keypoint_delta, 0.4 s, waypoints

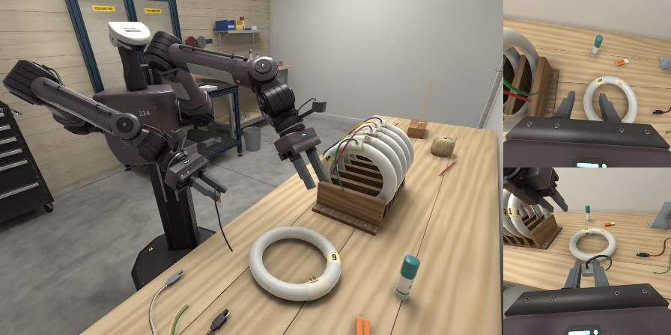R -97 334 526, 80 46 -38, -43 0 -90, 21. L 137 301 513, 39 80 -46, -68 -9 -73, 46. Camera 467, -2 45 89, 100 5 0

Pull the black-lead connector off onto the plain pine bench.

R560577535502503532530503567 L500501500
